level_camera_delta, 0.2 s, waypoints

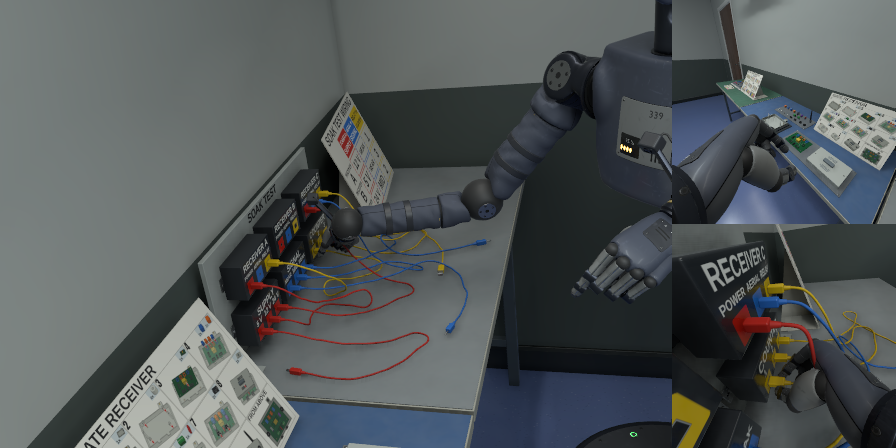R -169 894 1742, -60 74 29, 45 2 89, 1, tips 12 35 123, 16 58 126, 7 45 63, -10 42 56, -22 41 51. L 252 568 903, -61 75 27, 59 21 78, 11, tips 15 -28 124, 15 -65 126, 6 -43 74, -10 -40 66, -22 -39 59. Base. Camera 953, -6 43 90, 99 15 0

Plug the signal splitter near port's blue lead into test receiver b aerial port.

R496500500500497500499t506528488i506470485r500500500l500500501 L499501499500499500501t500500500i500500500m500500500r500499499l500500500 B500500500
